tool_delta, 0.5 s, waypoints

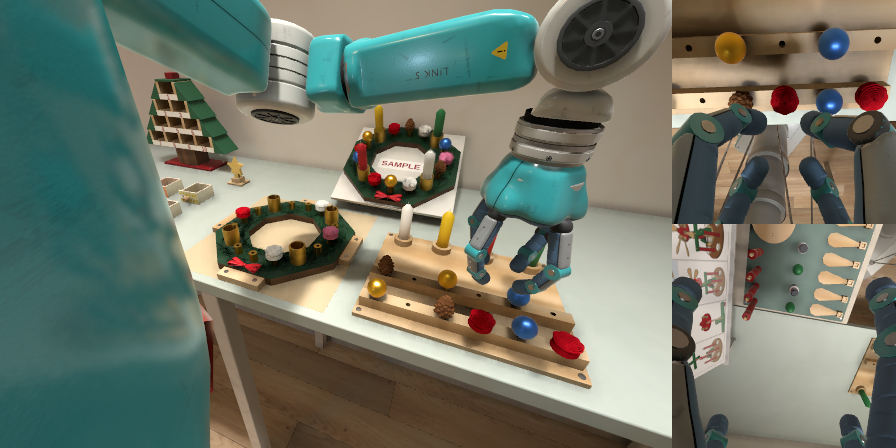R 512 -94 -59, 0 100 0, -55 0 83, 126, tips 0 -73 123, 72 0 123, 0 72 123, -72 0 123. L 182 204 244, -1 100 0, 94 1 35, 35, tips 0 24 123, 24 0 123, 0 -25 123, -25 0 123. Base. Head 57 31. Camera 313, 0 51 86, 100 0 0

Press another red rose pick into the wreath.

R500500500t500500500i500500500m500500500 L500500579500500500499t500500500i500500500m500500500r500500500 B500500500 E500500
